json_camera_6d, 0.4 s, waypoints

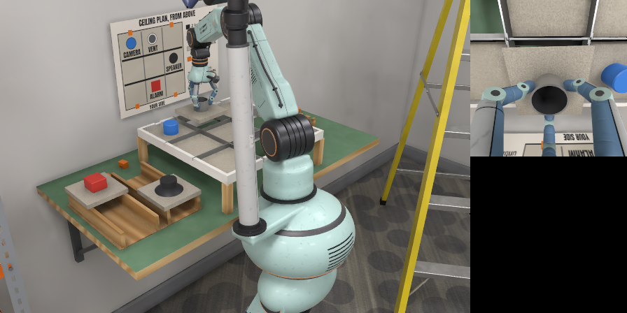R -131 -208 1881, -1 89 46, -97 10 -21, 51, tips 0 -33 146, 30 17 146, -27 18 146. Base. Camera 891, 0 -88 -47
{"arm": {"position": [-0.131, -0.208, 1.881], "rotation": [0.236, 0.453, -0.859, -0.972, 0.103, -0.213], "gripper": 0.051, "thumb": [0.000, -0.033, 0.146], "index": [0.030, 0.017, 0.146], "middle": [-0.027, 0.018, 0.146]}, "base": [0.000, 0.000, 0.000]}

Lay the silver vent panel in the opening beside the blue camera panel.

{"arm": {"position": [-0.132, -0.206, 1.882], "rotation": [0.236, 0.456, -0.858, -0.972, 0.104, -0.212], "gripper": 0.036, "thumb": [0.000, 0.000, 0.130], "index": [-0.009, -0.009, 0.120], "middle": [0.010, -0.006, 0.122]}, "base": [0.000, 0.000, 0.000]}
